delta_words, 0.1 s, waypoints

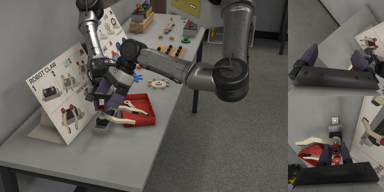R -167 785 1303, 0 100 0, -99 0 15, 28. L -115 611 1080, -50 84 -23, -42 0 91, 94. Base. Camera 898, 0 49 87, 100 -1 0

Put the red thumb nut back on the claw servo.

R down 17 away 1 cw 1 close 28 B500500500
